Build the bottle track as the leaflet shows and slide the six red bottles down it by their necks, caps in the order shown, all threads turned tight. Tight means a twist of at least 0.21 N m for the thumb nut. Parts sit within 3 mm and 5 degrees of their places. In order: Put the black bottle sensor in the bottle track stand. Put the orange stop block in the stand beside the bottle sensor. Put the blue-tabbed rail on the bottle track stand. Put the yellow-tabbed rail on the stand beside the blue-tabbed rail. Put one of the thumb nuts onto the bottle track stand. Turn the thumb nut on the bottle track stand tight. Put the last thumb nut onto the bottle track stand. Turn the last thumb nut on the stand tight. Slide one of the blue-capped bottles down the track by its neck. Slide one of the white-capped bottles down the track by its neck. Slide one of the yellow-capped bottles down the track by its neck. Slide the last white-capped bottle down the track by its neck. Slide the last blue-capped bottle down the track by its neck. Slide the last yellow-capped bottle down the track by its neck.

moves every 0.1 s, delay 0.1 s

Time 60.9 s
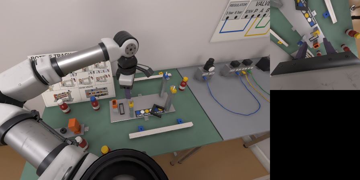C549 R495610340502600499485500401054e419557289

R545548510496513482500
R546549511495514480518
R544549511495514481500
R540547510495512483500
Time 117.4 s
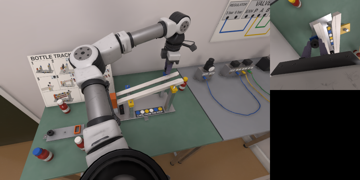C549 R541605373500600500493500400025e464560330

R499500501501561500500
R499500501501561499500e498499499
R499500501501561499500
R499500501501561499500
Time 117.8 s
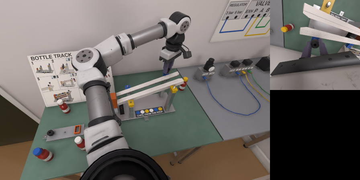C549 R541605373500600499419499441025e464562330

R499500501501561499500
R499500501501560499500
R499500501501560499500
R499500501501561499500
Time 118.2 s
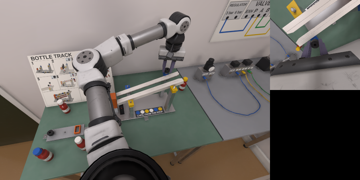C549 R541605373499600499403500523025e464564331

R499500501501548499511
R499500501501525499500
hold
hold
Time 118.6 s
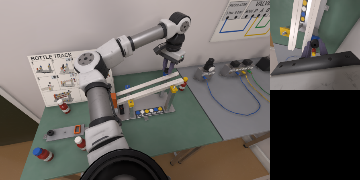C549 R541605373499600500437500577025e465566331

R500500500500500499500
hold
hold
hold
